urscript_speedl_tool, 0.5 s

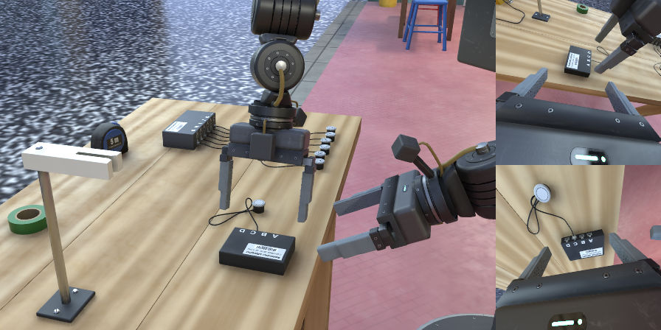R 20 411 732, -9 96 -27, 95 1 -31, 110. L 117 398 650, -84 48 27, 30 0 95, 110. Camera 467, 0 42 91, 100 1 0

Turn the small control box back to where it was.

speedl(in_tool([-0.014, 0.006, 0.008, 0.00, -0.30, 0.01]), a=5) # right
rq_move(0) # right
speedl(in_tool([0.010, 0.000, -0.032, 0.00, 0.00, 0.00]), a=5) # left
rq_move(0) # left
